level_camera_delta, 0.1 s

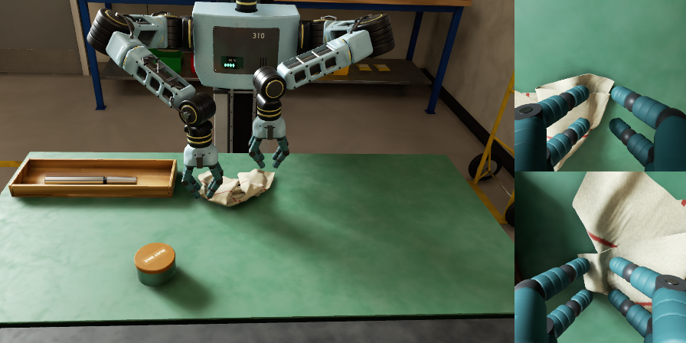R -111 689 939, 5 100 -7, 100 -5 4, 18, tips 18 -17 130, 19 17 131, -19 16 131, -19 -16 131. L 56 644 1022, 5 100 3, 100 -5 3, 20, tips 18 18 131, 19 -18 131, -19 -18 130, -19 17 131. Base. Camera 706, 2 56 83, 100 -4 0

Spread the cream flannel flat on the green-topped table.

R499490500500500500508t500495501i500503500m500503501r500497500 L495508522503499505492t500498500i500503499m500502500r500498499 B500500500
